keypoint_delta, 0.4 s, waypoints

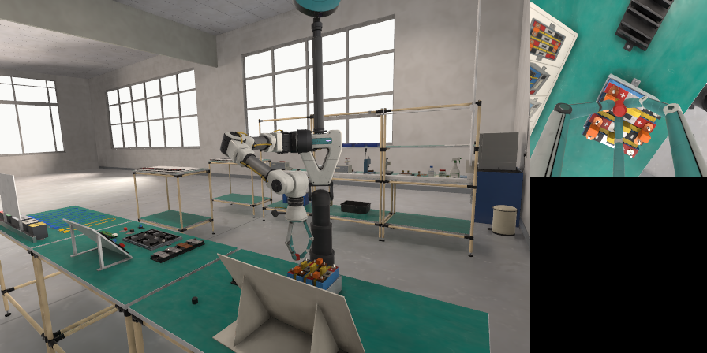R 103 465 1063, -1 100 0, 62 0 78, 18, tips 0 -14 199, 14 8 200, -13 8 199. Base. Camera 622, -1 14 99, 100 4 0

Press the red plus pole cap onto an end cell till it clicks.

R628503509510500513493500489t500505499i491494497m507496497 B500500500
